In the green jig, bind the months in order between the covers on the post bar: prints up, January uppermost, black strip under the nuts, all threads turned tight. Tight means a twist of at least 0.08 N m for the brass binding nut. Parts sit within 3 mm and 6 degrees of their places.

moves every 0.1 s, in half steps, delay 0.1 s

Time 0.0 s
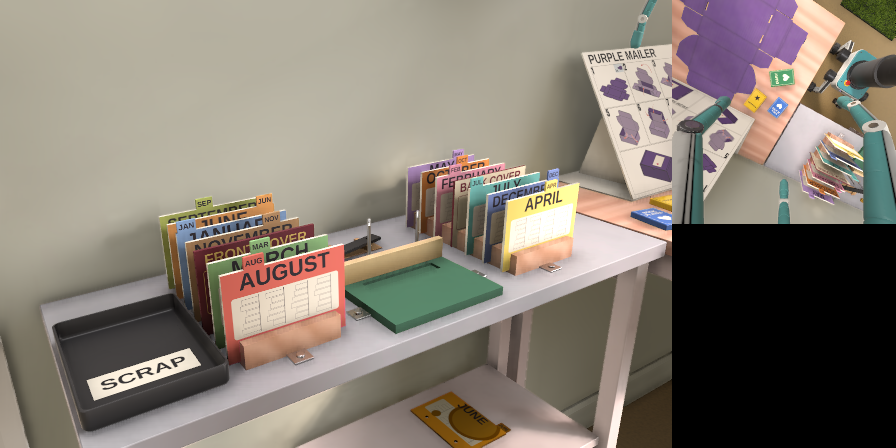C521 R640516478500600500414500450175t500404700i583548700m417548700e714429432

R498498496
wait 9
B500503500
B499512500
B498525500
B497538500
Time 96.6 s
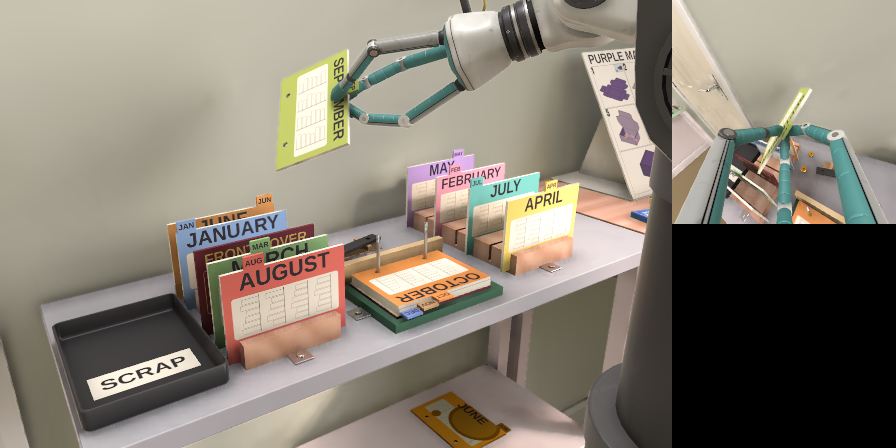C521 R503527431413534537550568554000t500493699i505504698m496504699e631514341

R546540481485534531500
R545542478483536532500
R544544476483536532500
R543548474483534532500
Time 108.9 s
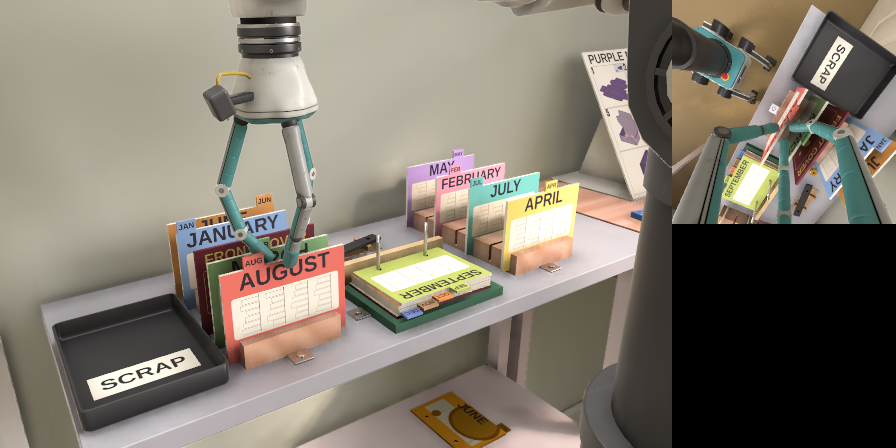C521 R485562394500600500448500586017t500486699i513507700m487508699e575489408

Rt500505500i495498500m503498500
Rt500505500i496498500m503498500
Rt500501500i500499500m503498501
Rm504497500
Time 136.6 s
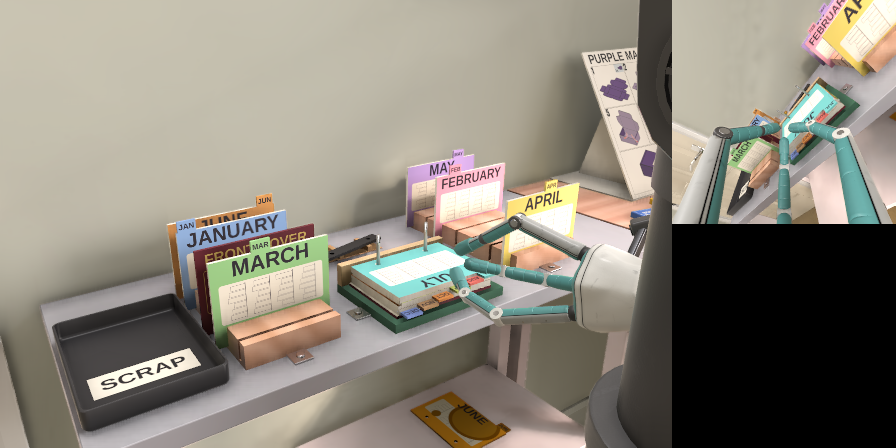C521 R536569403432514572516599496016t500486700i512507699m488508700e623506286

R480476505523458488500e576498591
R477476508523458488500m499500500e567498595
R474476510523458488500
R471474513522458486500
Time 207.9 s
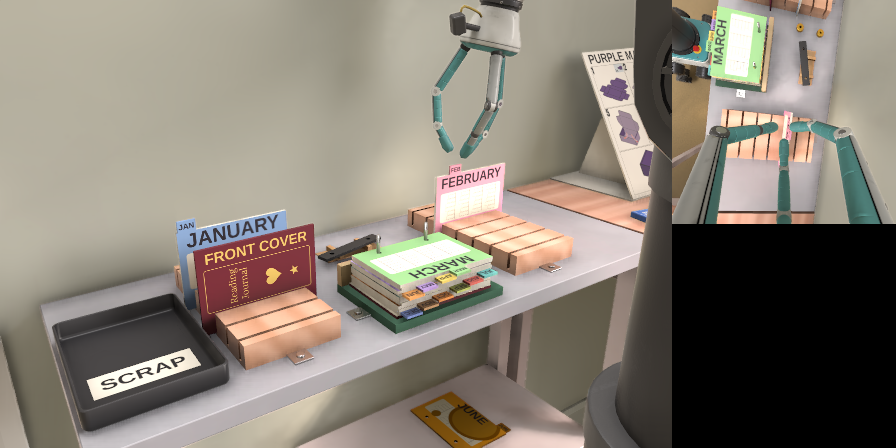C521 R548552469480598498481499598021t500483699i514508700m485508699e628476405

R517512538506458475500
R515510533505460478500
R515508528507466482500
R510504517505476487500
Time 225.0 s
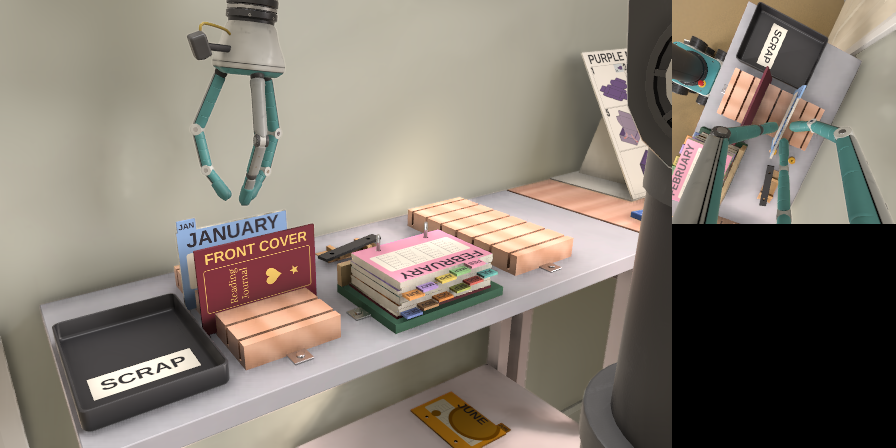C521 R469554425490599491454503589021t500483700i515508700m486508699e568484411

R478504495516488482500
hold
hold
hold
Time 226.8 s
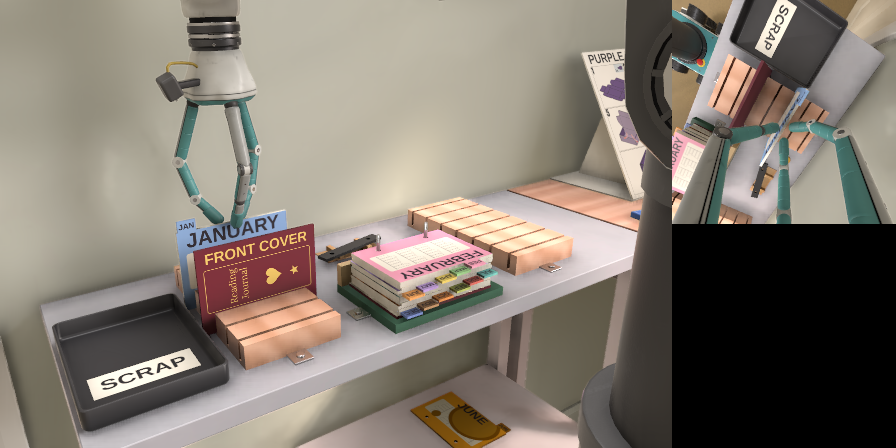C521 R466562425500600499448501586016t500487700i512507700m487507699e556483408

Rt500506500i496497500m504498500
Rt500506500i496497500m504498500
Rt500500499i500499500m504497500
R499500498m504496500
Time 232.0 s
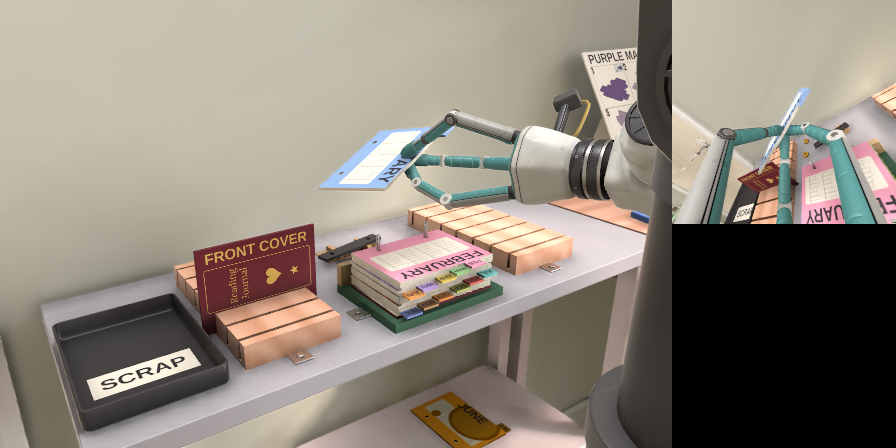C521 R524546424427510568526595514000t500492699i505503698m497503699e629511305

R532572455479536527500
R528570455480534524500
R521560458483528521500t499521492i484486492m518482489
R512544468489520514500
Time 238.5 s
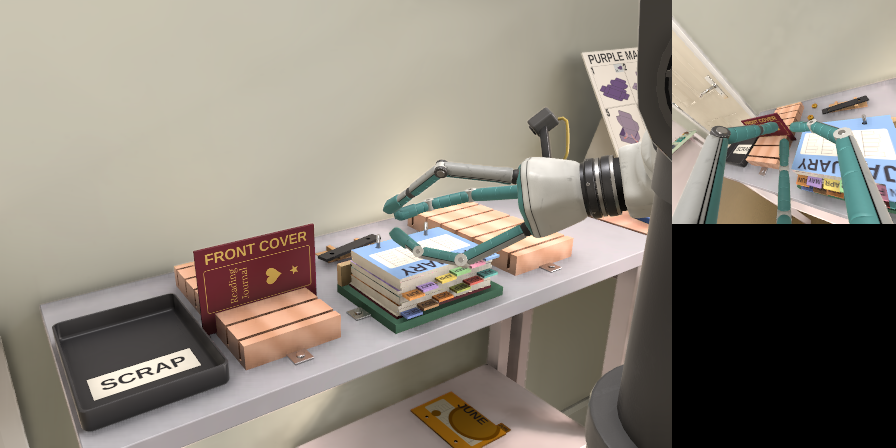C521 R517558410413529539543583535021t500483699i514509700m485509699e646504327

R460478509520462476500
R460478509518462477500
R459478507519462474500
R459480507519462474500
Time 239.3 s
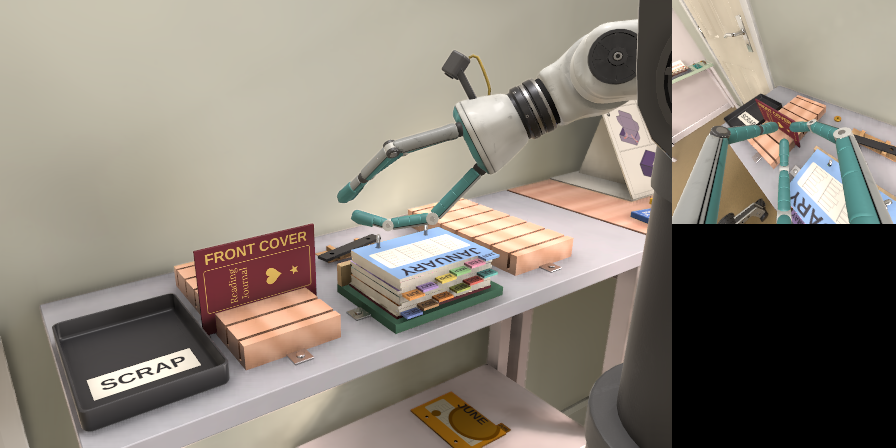C521 R504553412414550509541558570021t500483699i514509700m485509699e646497364

R461482502519462474500
R461482502519462474500
R461484500519462474500
R460484498519462474500
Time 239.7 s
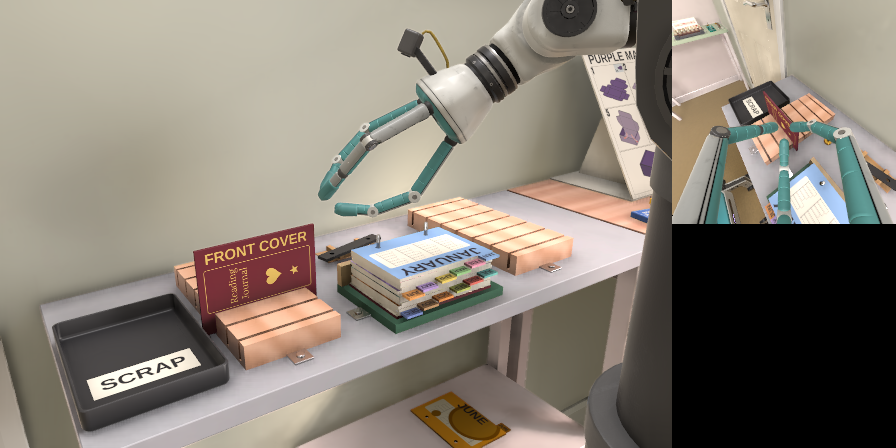C521 R498551412421562497532544584021t500483699i514509700m485509699e639494379

R460486498521464473500
R462488497521464473500
R462490497521464473500
R463492497518464472500
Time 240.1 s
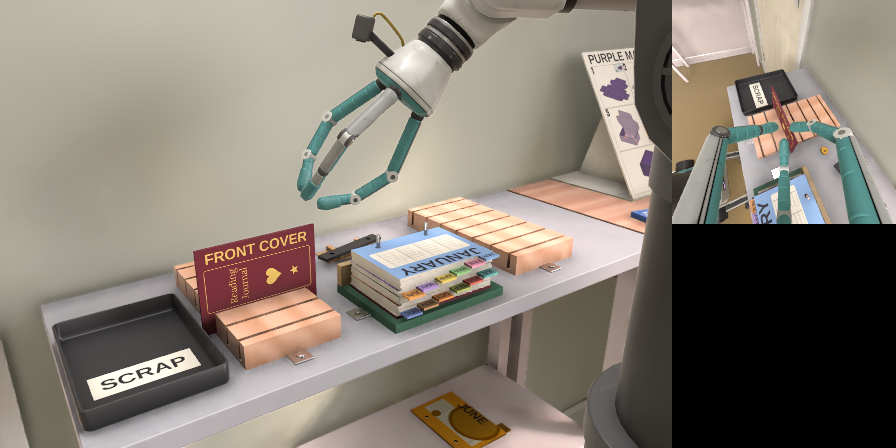C521 R493550412433574490519530594021t500483699i514509700m485509699e627494390

R463492495518464472500
R463494495520464471500
R464496494520464471500
R464498494520464471500
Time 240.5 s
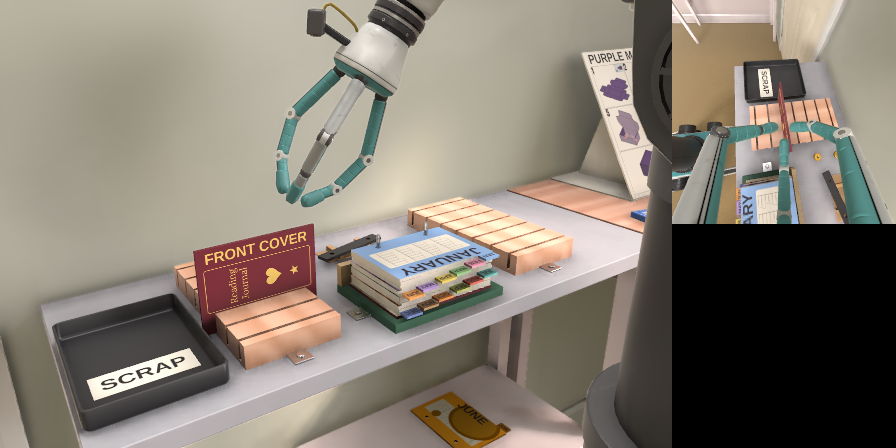C521 R488550411449585486502518598021t500483699i514509700m485509699e613493399

R466498493518464472500
R466500493518464472500
R465502491518464472500
R467506491520464471500
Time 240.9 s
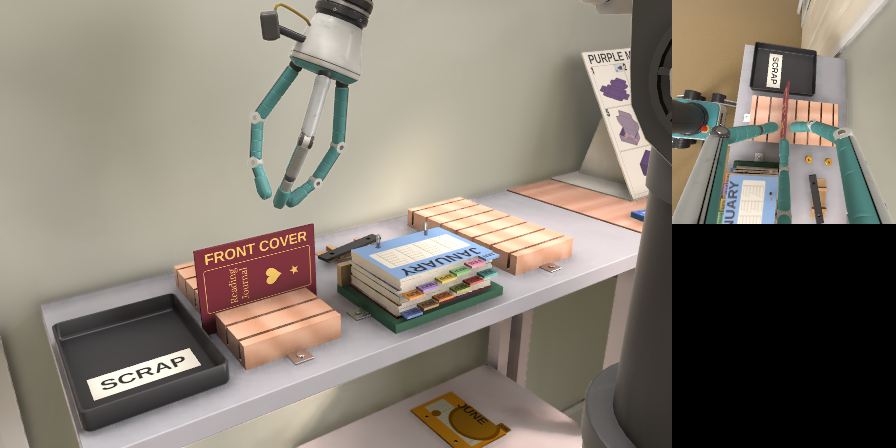C521 R483551411466593486483508598021t500483699i514509700m485509699e597491406

R467508491520464471500
R469510490520466471500
R469512490518466472500
R474512490517470475500e418476508
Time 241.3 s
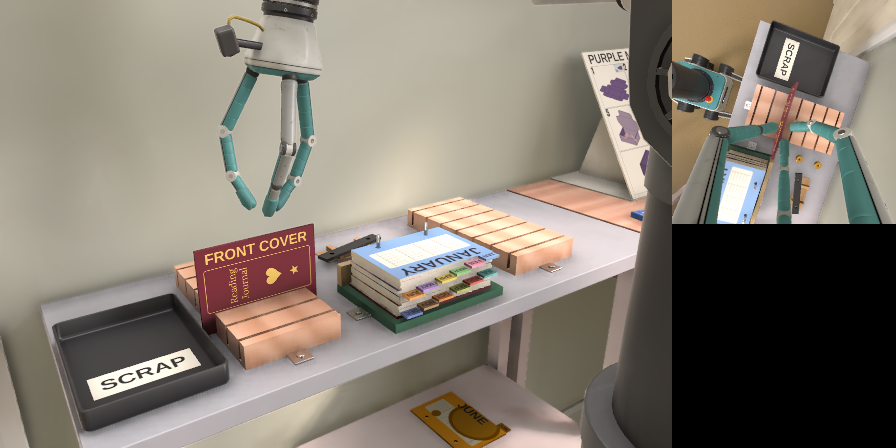C521 R479553410485598492464502593021t500483699i514509700m485509699e581488409

R479510492514474478500
R486506493511482484500
hold
R497500497503496497500
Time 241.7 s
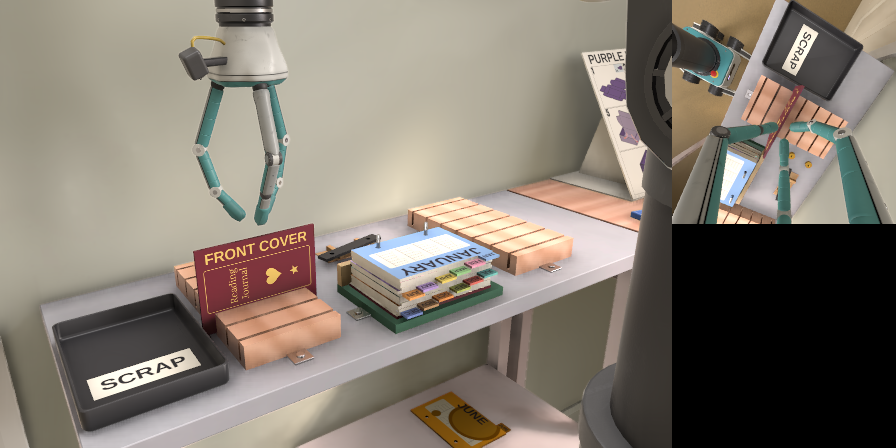C521 R476555410499600499450501586021t500483699i514509700m485509699e568485410

hold
hold
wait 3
R502498495
R501498493
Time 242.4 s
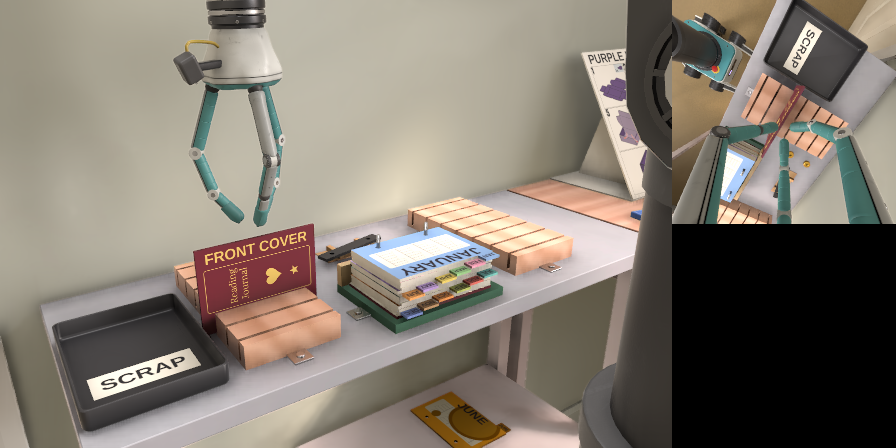C521 R476555410500600500448500585021t500483699i514509700m485509699e567485410

hold
hold
hold
R498510496
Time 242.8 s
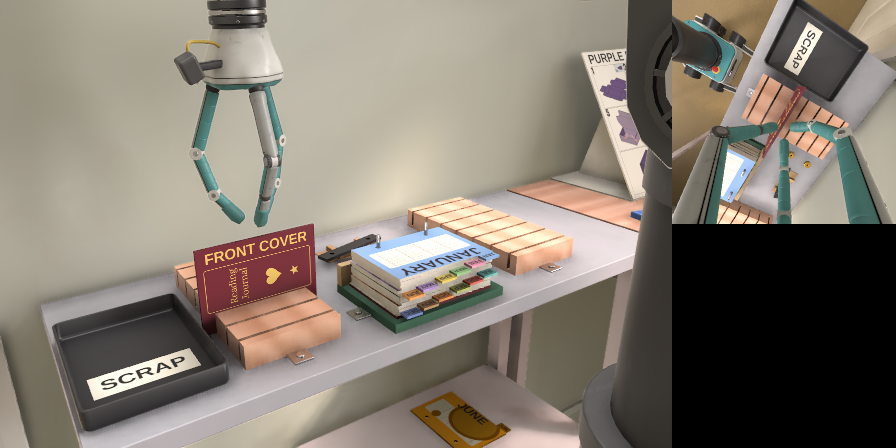C521 R476555409500600500448500586021t500483699i514509700m485509699e567485410

R499522498
R499534498
R499540498t500502500i497498500m502499500
R500538496t500505500i495497500m504498500
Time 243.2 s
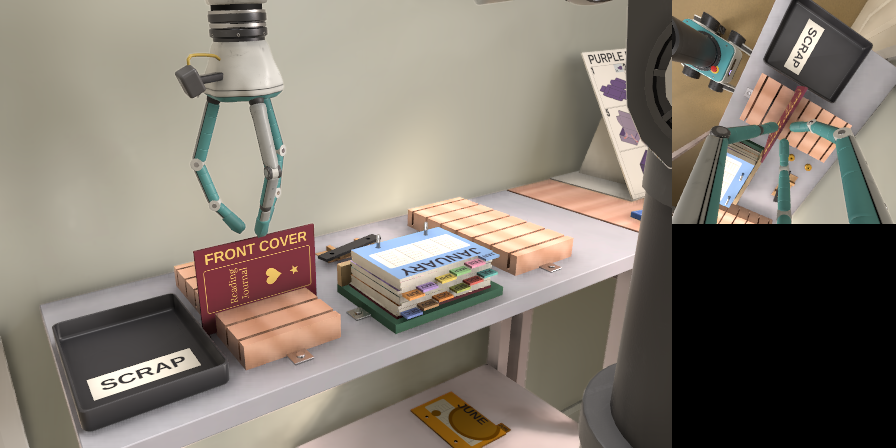C521 R476559409500600500448501585021t500483699i514509700m485509699e567486409

R501534497i495497500m504498500
R499520498t500505500i495497500m504497500
R499510498t500505500i495497500m504497500
Rt500505500i495497500
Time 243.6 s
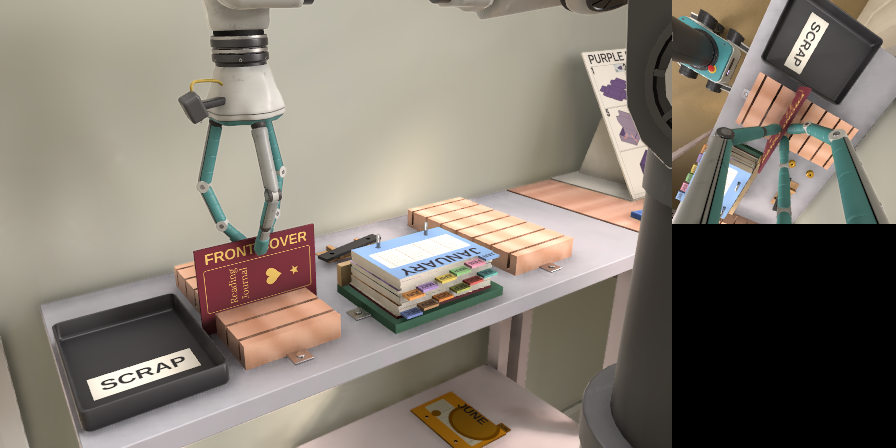C521 R476565409500600500448500586008t500489699i508505700m490506699e567488408

Rt500499500i500499499m504498500
Rt500499500m504497500
Rm504497500
R499484498t500501500i500499500m501499500
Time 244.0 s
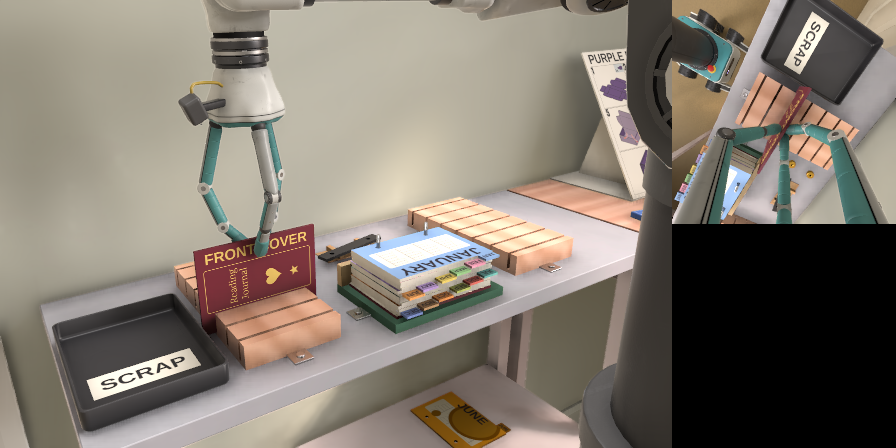C521 R476565409500600500448500586005t500489700i507504699m494504700e567488407

R499460498t500509497i491494497m508495496
R499428498t500516494i482490492m517490491
R499396498t500520491i477486488m523486487
R499374498m522486488e499454531
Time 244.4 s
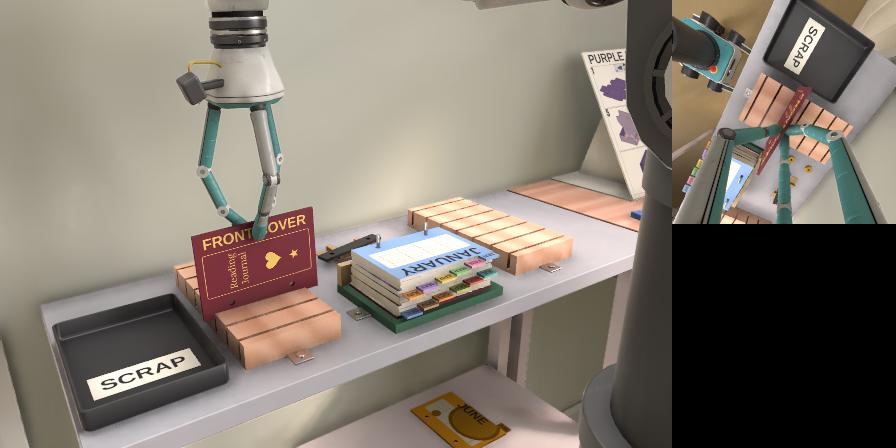C521 R476556409500600500448500586000t500491699i505503698m496503699e567485409

R499364498498500501500t500518493i478487489e497448532
R502372499497506503500e504454529
R505392502493514510500e519462527
R511418506489522516500e542462530
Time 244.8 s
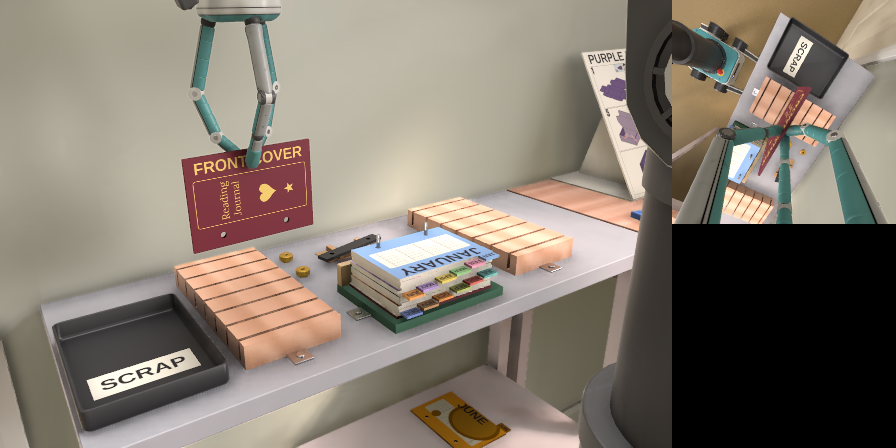C521 R476537410498600499450500586000t500492698i504503698m497503699e567479413

R515438509486530522500e564472526
R518454512483534525500e577488516
R518464512482536528500
R521470513482538528500
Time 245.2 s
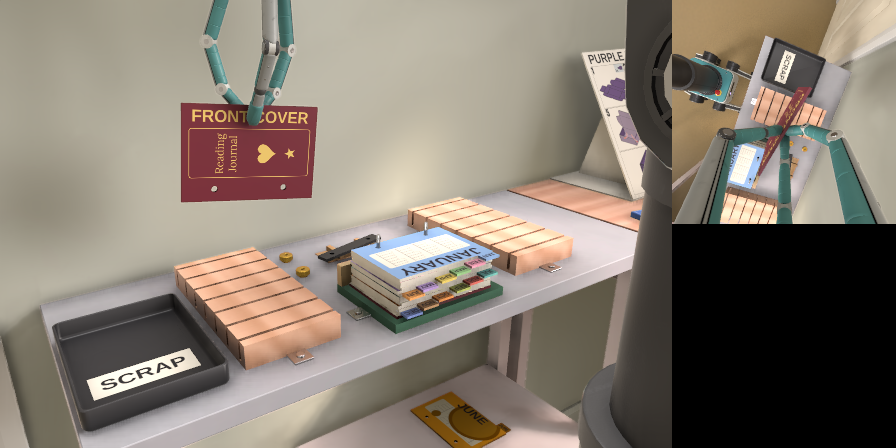C521 R477526411485599493465502594000t500492698i504503698m497503699e576475417

R523476512483538530500
R525478513483538530500
R525480513483536530500
R527484512483536530500
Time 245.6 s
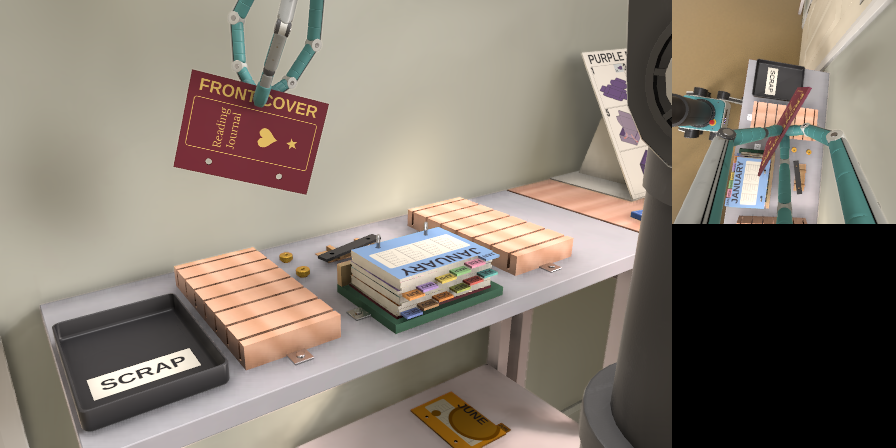C521 R480522413466593488485507599000t500492698i504503698m497503699e591478416

R527486512483536530500
R528490509481536531500
R530492508481536531500
R532494508483536530500
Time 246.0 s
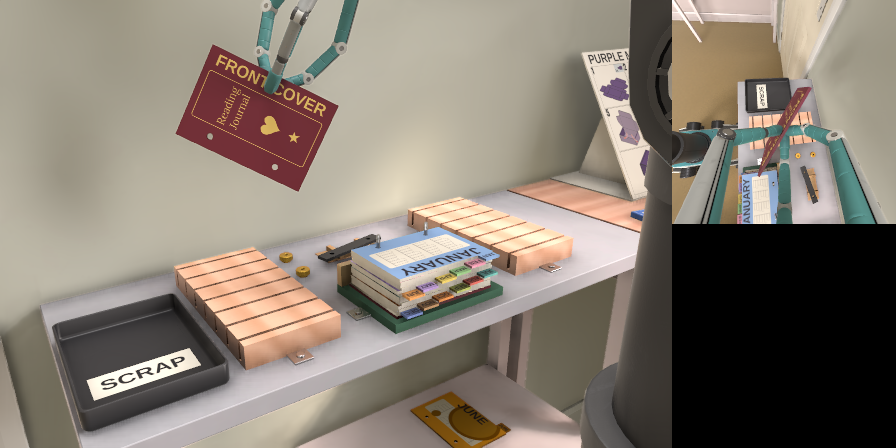C521 R484520416448585488504517598000t500492698i504503698m497503699e606482411

R533496509483536530500
R532500508483536532500
R532504508483536532500
R534506507483536532500
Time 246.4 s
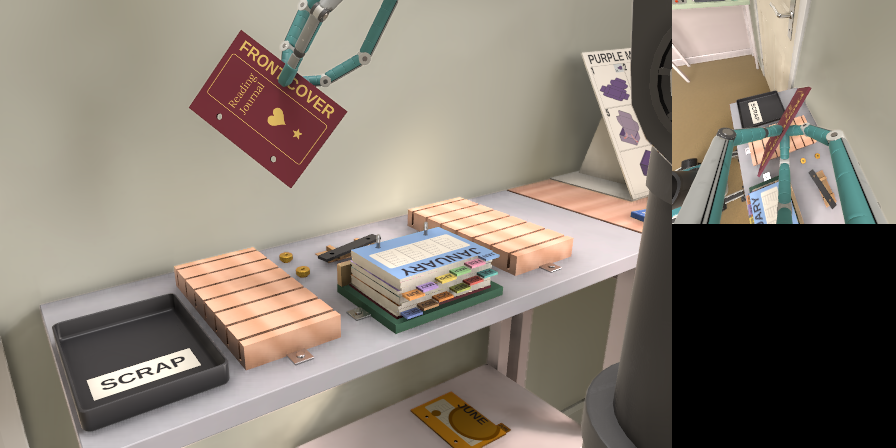C521 R488519418432573493521529593000t500492698i504503698m497503699e622484402

R536506506481536531500
R535510504481536531500
R535512504481536531500
R534516502483536532500
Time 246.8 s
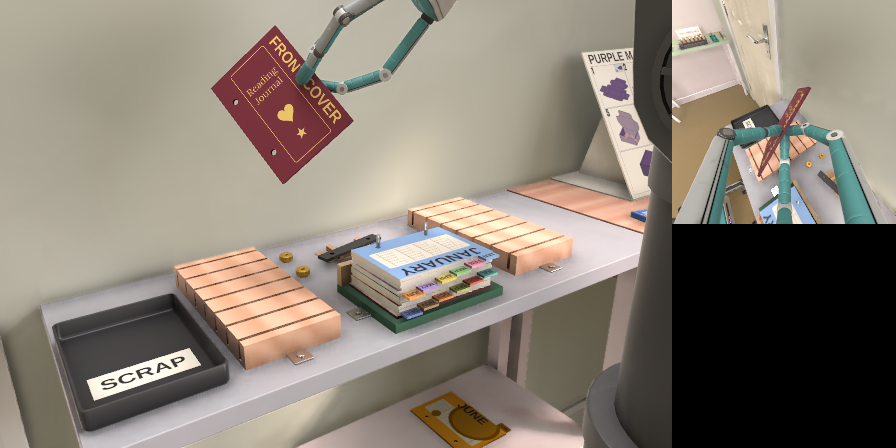C521 R493519420419559501533543584000t500492698i504503698m497503699e636486391

R536518502483536532500
R535520500482536532500
R535522500481536531500
R537526499481536531500
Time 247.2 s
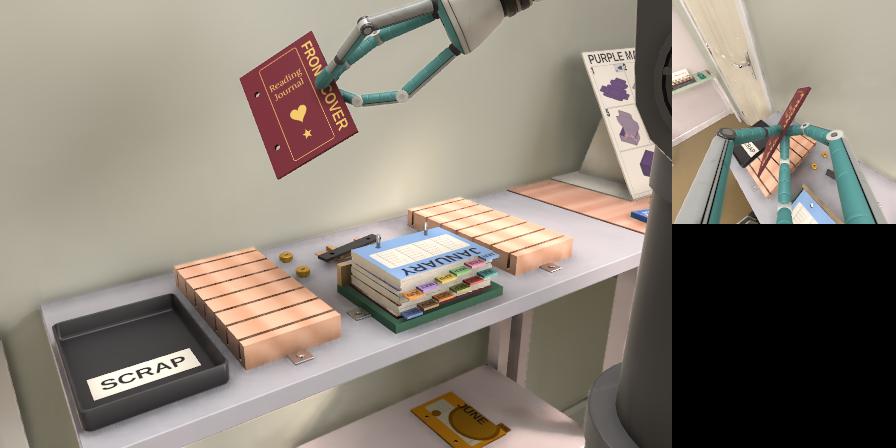C521 R499522421411544513540559571000t500492698i504503698m497503699e645491376

R537528499483536530500
R539530498483536530500
R538532496481536531500
R537536494481536531500
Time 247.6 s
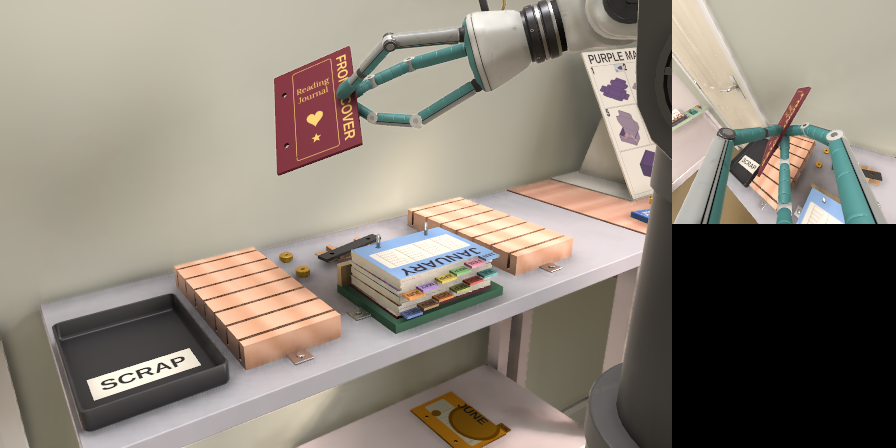C521 R505526423409531528541573555000t500492698i504503698m497503699e647500355

R539540494481538531500
R540544491480538529500
R539544489480538529500
R538548487480536529500
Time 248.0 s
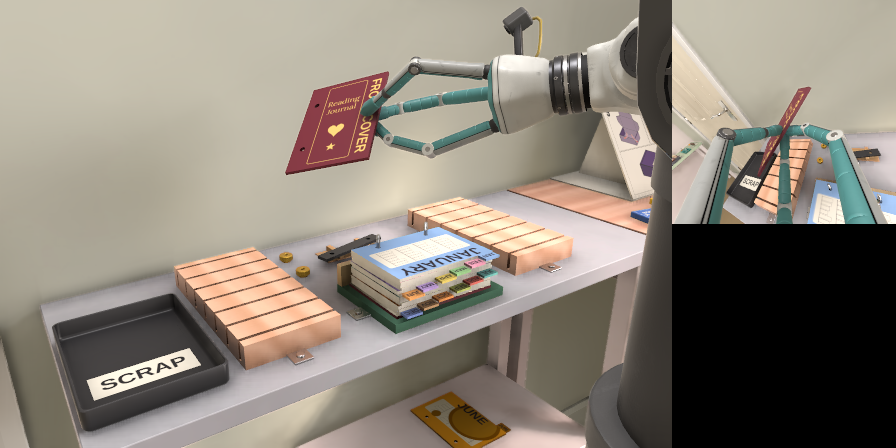C521 R512532423412519544537585537000t500492698i504503698m497503699e643507332

R538550487480536529500
R538556483480538529500
R538560481480538529500
R538564477479538527500
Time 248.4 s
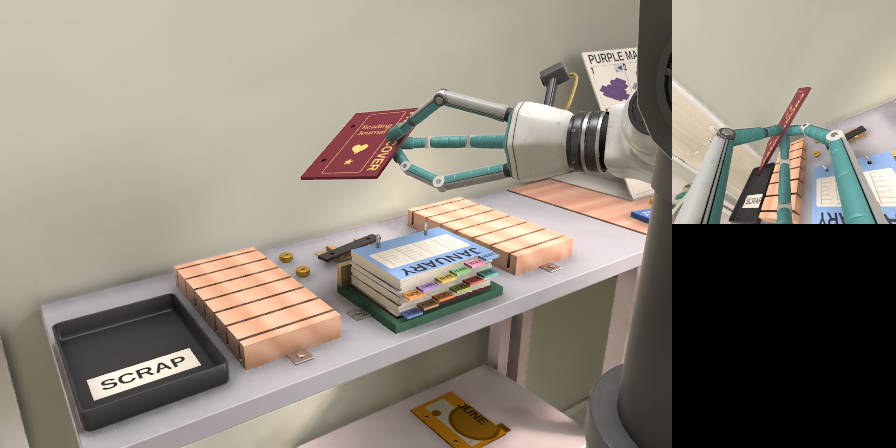C521 R519540422421511560528594520000t500492698i504503698m497503699e636510313

R539570474478538525500
R538574472480540524500
R538582468480540524500
R533578466481536522500
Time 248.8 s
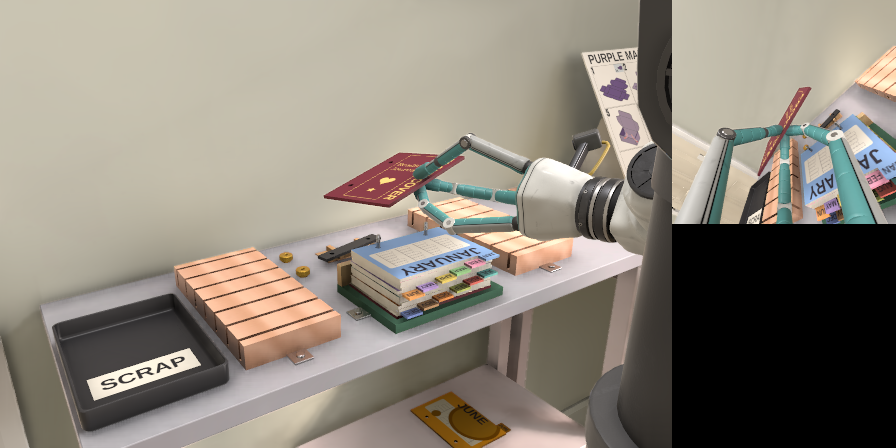C521 R527552419435507575515599504000t500492698i504503698m497503699e627510298

R529570467484530518500
R520550476488522512500
R511528486
hold
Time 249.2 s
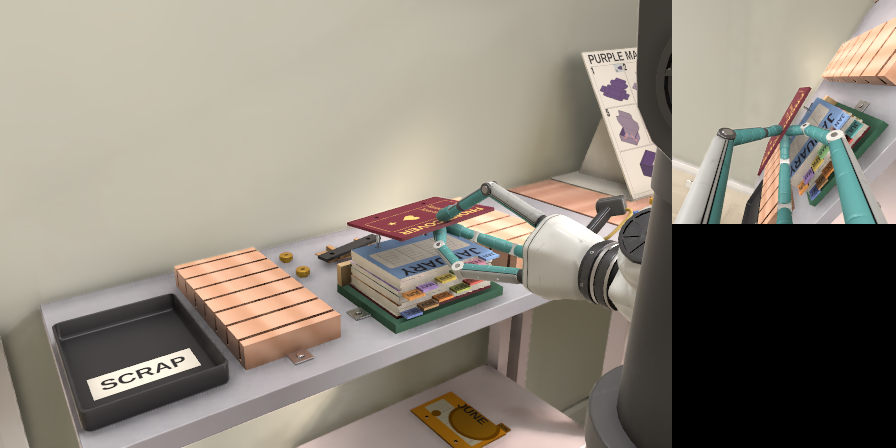C521 R532563414447508585505600493000t500492698i504503698m497503699e620510291

hold
hold
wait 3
R496498502
R495498504
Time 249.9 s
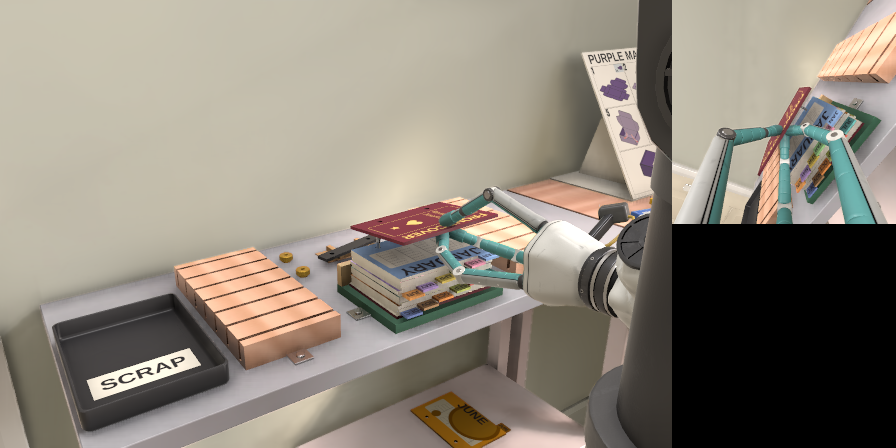C521 R533564414448509585504600492000t500492698i504503698m497503699e619510290

hold
hold
hold
hold
R497504499501500502500
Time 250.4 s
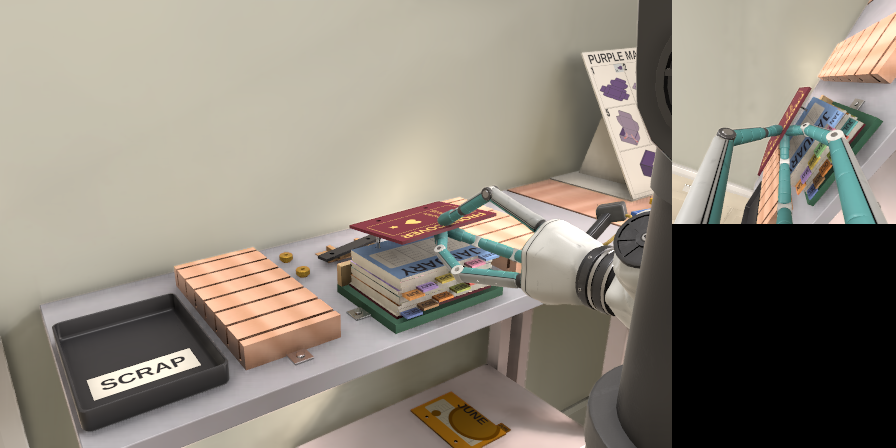C521 R533564414448509585504600492000t500492698i504503698m497503699e618510290

R497508497503502501500
R497514497503504503500
R497516497501506502500
R496518500495504498500
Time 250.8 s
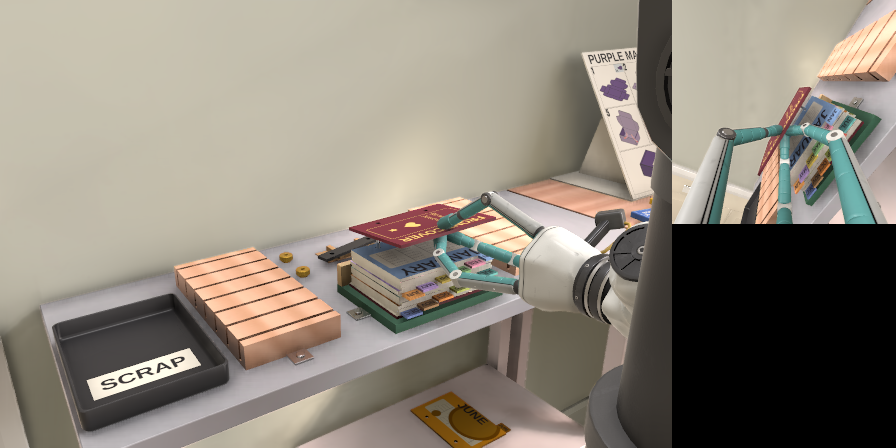C521 R533565414449507586503600494000t500492698i504503698m497503699e618511292

R496514500489504494500
R496510502483502490500
R498504501481500487500
R497502499484500489500
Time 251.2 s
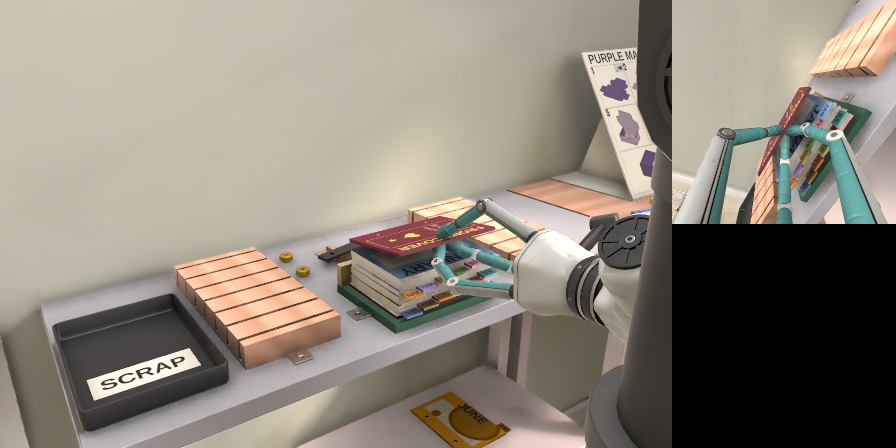C521 R532568415451514586506599487000t500492698i504503698m497503699e613511288

hold
hold
R500500500
hold
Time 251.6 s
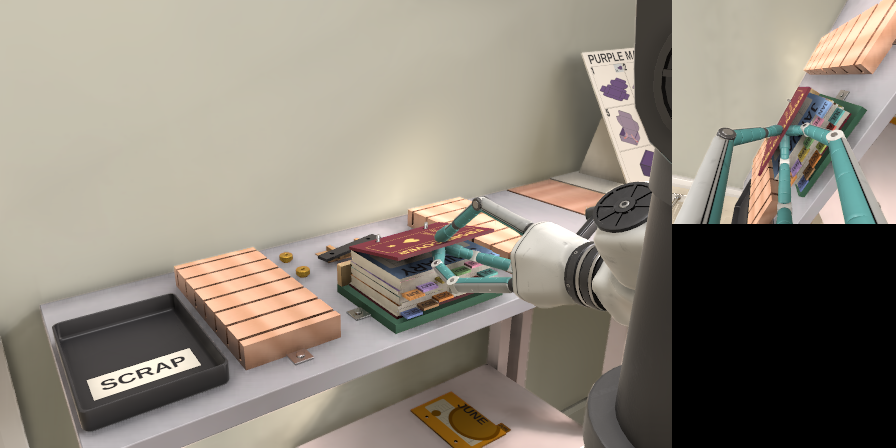C521 R532569414452521585510598481000t500492698i504503698m497503699e604510281

hold
hold
Rt500514495i483490492m517489492
Rt500505499i494496498m506496498
Rt500499500i501500500m499500500
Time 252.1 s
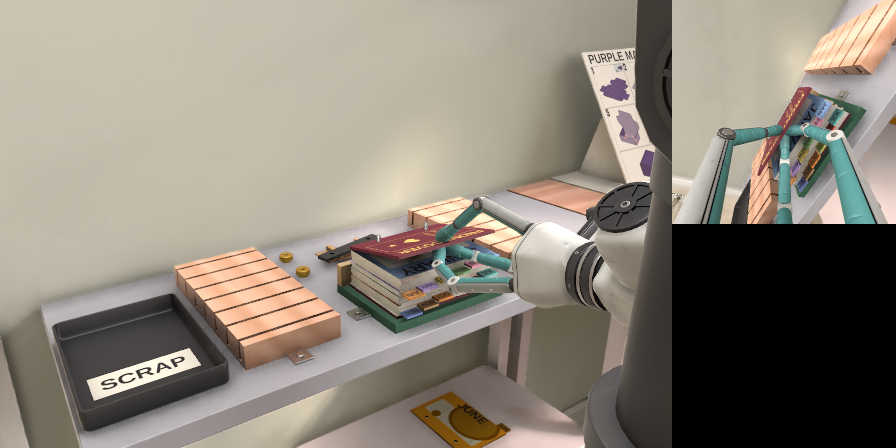C521 R532569415452521585510598481000t500492699i505503699m496503699e604510281

Rt500499500i501501500m499501500
Rt500499499i501501499m499501499
Rt500498499i502501499m498501499
Rt500496500i503501500m497501500
Rt500497500m497501500
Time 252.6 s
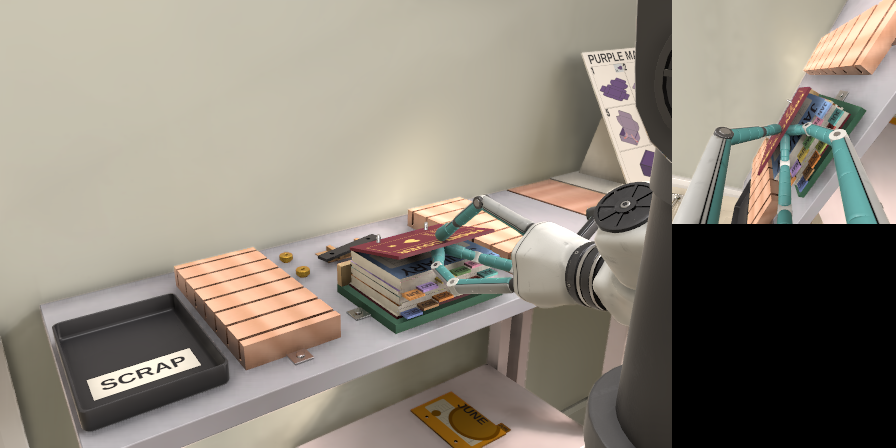C521 R532569415452521585510598481007t500488698i507505698m494505698e604510281

Rt500500501
Rt500502500
R499498498
R501498493
R507498486
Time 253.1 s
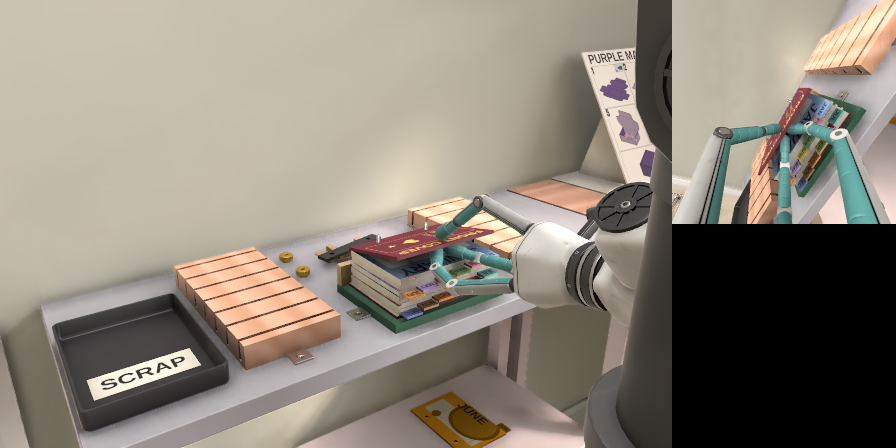C521 R532569414452521585510598481010t500488699i509506699m491506699e604510281

R515498474
R521498464
R523492459502498499500
R522484462503496497500
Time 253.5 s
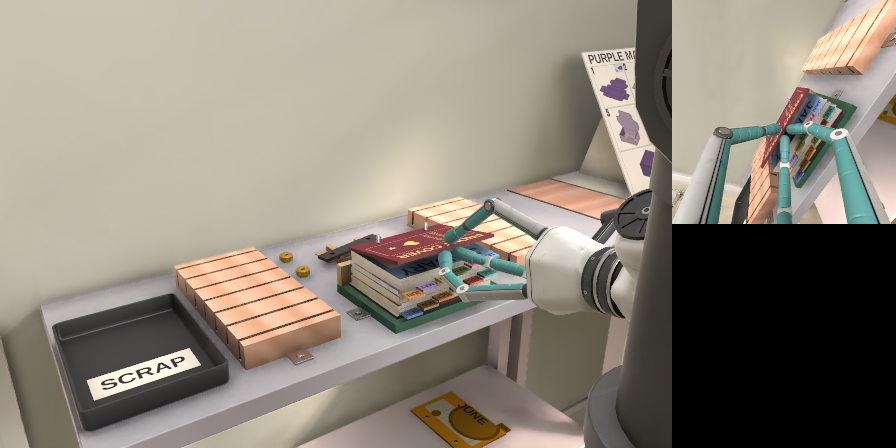C521 R535569410452521585510598481010t500488699i509506699m491506699e608508280

R512474477505490491500t500499500i502501500m497501500
R498470495506484484500t500498501i503501501m497501501
R483472516510476478500m497501501
R474476529512470473500
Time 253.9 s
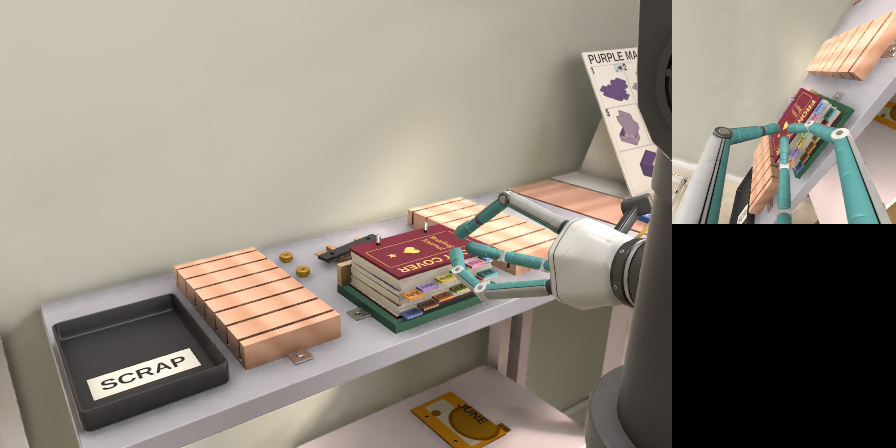C521 R537565406448522583516597485014t500486699i511507699m489507699e614504278

R471480537515466469500t500499500i501501500m499500500
R470482540517464468500t500498500i503501500m497501500
R470484540517464468500t500492500i507504500m493504500
R470486540515464469500t500489500i510506500m490506500
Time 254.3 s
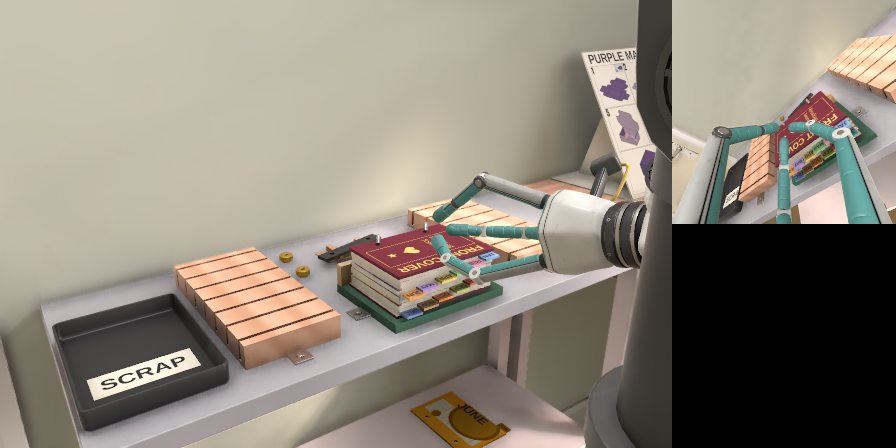C521 R531562412437525573535594498019t500484700i514508700m486508699e617507284

R470486540516464471500
R470486540516462471500
R469488538516462471500e561512611
R471490537516462471500e559508616
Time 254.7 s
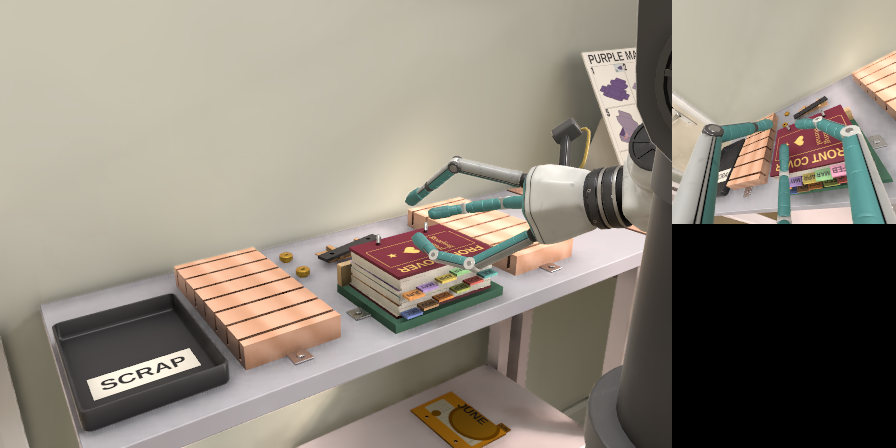C521 R526561418427531561549586515040t500474700i523513700m477513699e624511297

R471490537516464471500e557502621
R472492536516464471500e553496628
R472492536516462471500e551488633
R472494535516462471500e546480637
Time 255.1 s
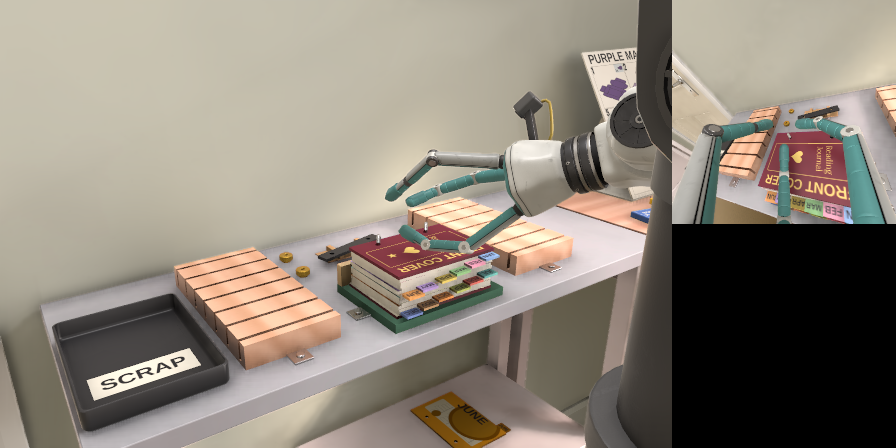C521 R521560423421539548557575534040t500474700i523513700m477513699e633512316

R472494535516462471500e541474641
R473496534516462471500e535468642
R475498533516462473500
R474498531516462473500
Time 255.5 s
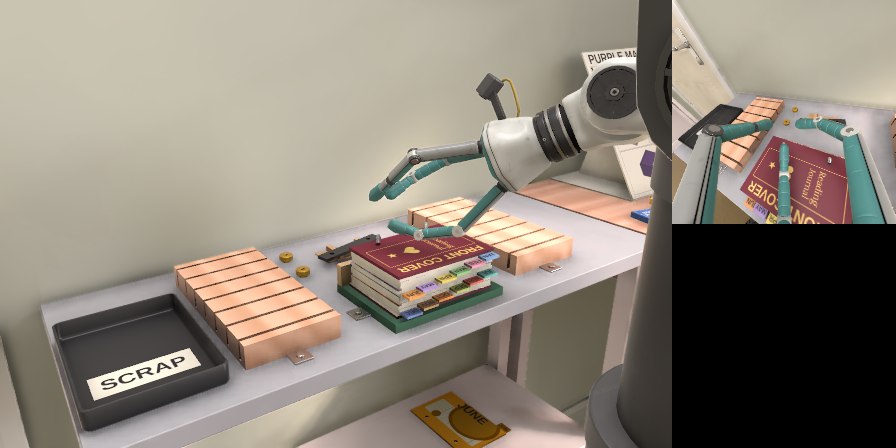C521 R516560429420548534559561553040t500474700i523513700m477513699e639509339

R476500530516462473500
R476500530516462471500
R478500530516462471500
R480500529516462473500
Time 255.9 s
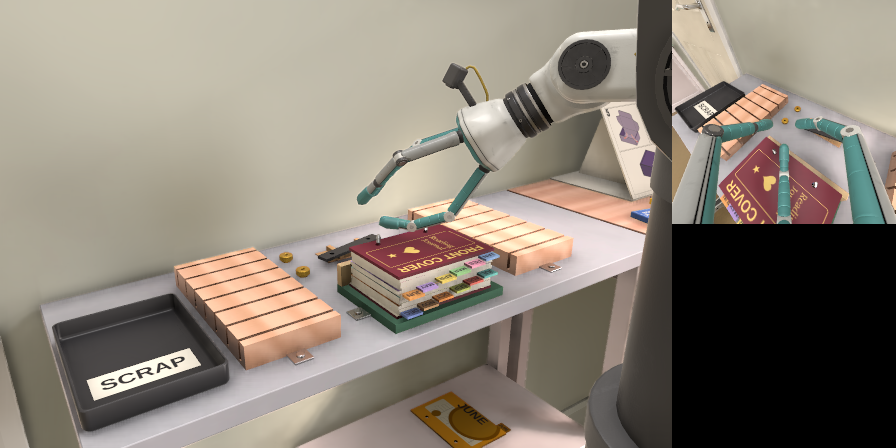C521 R512561433422559522554546570040t500474700i523513700m477513699e641503360

R480502529516460473500
R479504527515460474500
R479504527515460474500
R479504527515462474500
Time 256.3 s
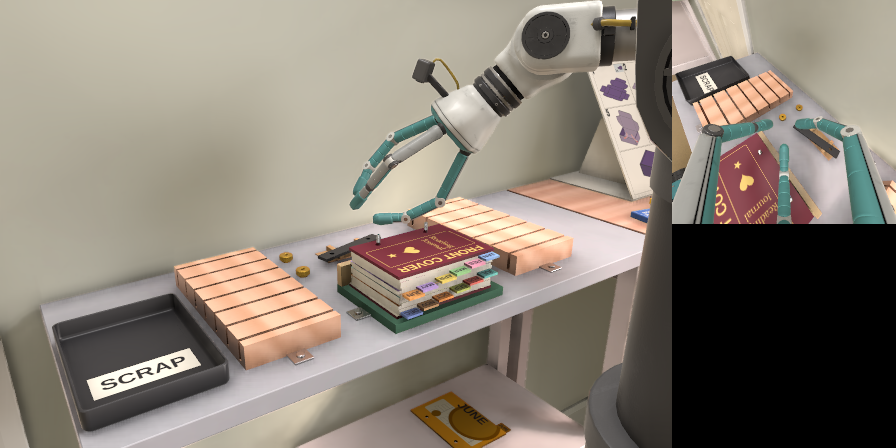C521 R510563438428569511542531585040t500474700i523513700m477513699e637497377

R480504524516462473500
R479506522516462473500
R481508522516460471500
R481510522514460472500
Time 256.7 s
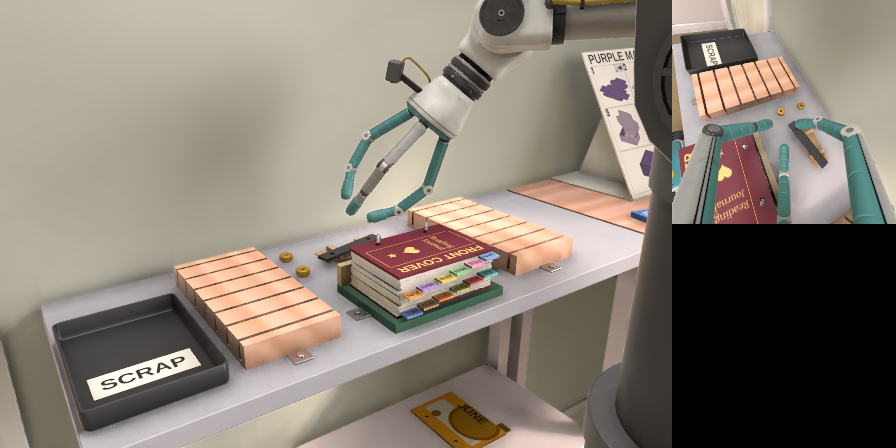C521 R507565442440580501524516596040t500474700i523513700m477513699e626494391

R481510522515460474500
R481510522515460474500
R483510521515460474500
R483510521515460474500
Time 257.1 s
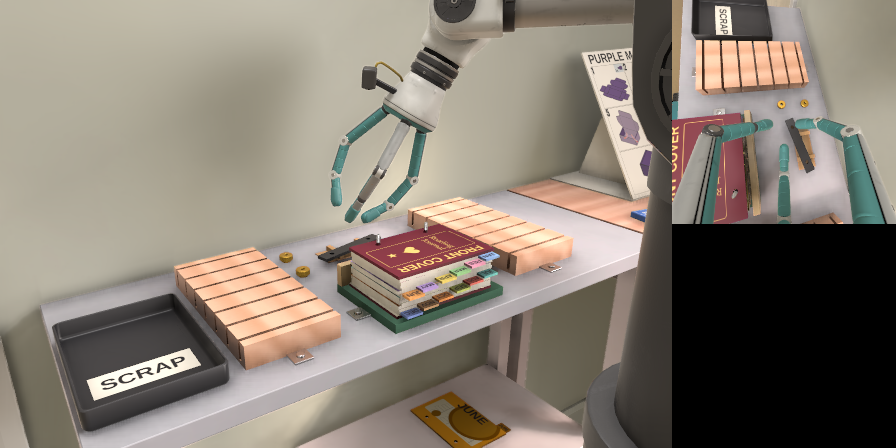C521 R505568446451587496505507600040t500474700i523513700m477513699e618493397

R485512520515460474500
R485512520515460476500
R487512519515460476500
R486512517514460476500
